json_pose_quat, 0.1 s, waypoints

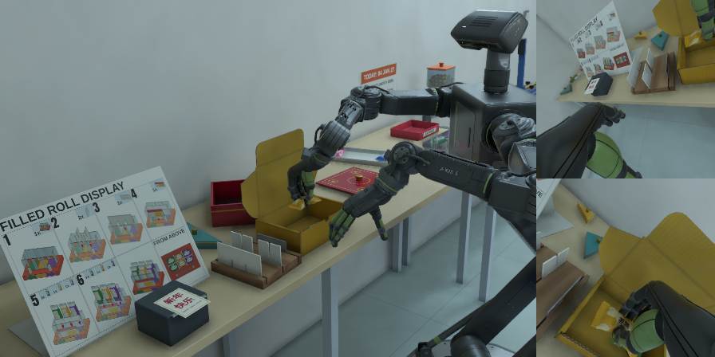R 559 60 139, -1 0 -100, 76 -64 -1, 17, tips 17 28 125, 21 60 126, 4 60 126, -13 60 122, -28 63 109. L 440 330 147, 0 -1 -100, -100 -1 0, 96, tips 15 12 123, 21 -106 124, 4 -106 125, -13 -107 122, -28 -104 102. Base. Camera 623 1549 740, 2 -94 -34, -100 0 -5
{"right": {"position": [0.559, 0.060, 0.139], "rotation": [0.004, -0.907, -0.422, 0.004], "gripper": 0.017, "thumb": [0.017, 0.028, 0.125], "index": [0.021, 0.060, 0.126], "middle": [0.004, 0.060, 0.126], "ring": [-0.013, 0.060, 0.122], "little": [-0.028, 0.063, 0.109]}, "left": {"position": [0.440, 0.330, 0.147], "rotation": [0.003, 0.709, -0.705, 0.003], "gripper": 0.096, "thumb": [0.015, 0.012, 0.123], "index": [0.021, -0.106, 0.124], "middle": [0.004, -0.106, 0.125], "ring": [-0.013, -0.107, 0.122], "little": [-0.028, -0.104, 0.102]}, "base": [0.000, 0.000, 0.000]}

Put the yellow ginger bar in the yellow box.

{"right": {"position": [0.566, 0.064, 0.140], "rotation": [0.001, -0.903, -0.429, -0.004], "gripper": 0.014, "thumb": [0.017, 0.030, 0.125], "index": [0.021, 0.059, 0.125], "middle": [0.004, 0.059, 0.125], "little": [-0.028, 0.062, 0.109]}, "left": {"position": [0.440, 0.329, 0.147]}, "base": [0.000, -0.001, 0.000]}
